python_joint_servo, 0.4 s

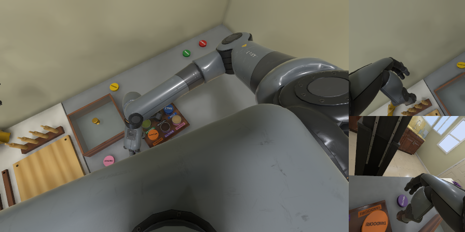R joints 55 30 -91 110 87 -53 -63, 265 70 96, -1 2 -100, -81 58 2, 60, tips 16 8 124, 27 84 125, 6 84 124, -13 40 65. L joints 73 111 -82 113 -99 43 -141, 513 382 369, 1 -1 -100, -98 -19 -1, 53, tips 17 -12 124, 27 -81 125, 6 -81 125, -13 -41 66. Torso joints 880. Base. Head -23 69. Camera 102 -22 748, 33 -14 -93, -39 -92 0
right.servo_j([0.963, 0.525, -1.595, 1.915, 1.527, -0.928, -1.106])
right.gripper.move(0.060)
right.move_thumb(0.016, 0.008, 0.124)
right.move_index(0.027, 0.084, 0.125)
right.move_middle(0.006, 0.084, 0.124)
right.move_ring(-0.013, 0.040, 0.065)
left.servo_j([1.268, 1.942, -1.436, 1.971, -1.723, 0.754, -2.458])
left.gripper.move(0.053)
left.move_thumb(0.017, -0.012, 0.124)
left.move_index(0.027, -0.081, 0.125)
left.move_middle(0.006, -0.081, 0.125)
left.move_ring(-0.013, -0.041, 0.066)
torso.move(0.880)
base.move(0.000, 0.000, 0.000)
head.move(-0.401, 1.200)

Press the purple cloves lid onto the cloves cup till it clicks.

right.servo_j([0.939, 0.319, -1.633, 1.727, 1.515, -0.945, -1.167])
right.gripper.move(0.059)
right.move_index(0.027, 0.085, 0.125)
right.move_ring(-0.013, 0.040, 0.066)
left.servo_j([1.268, 1.939, -1.436, 1.972, -1.727, 0.755, -2.453])
left.move_thumb(0.016, -0.012, 0.124)
torso.move(0.881)
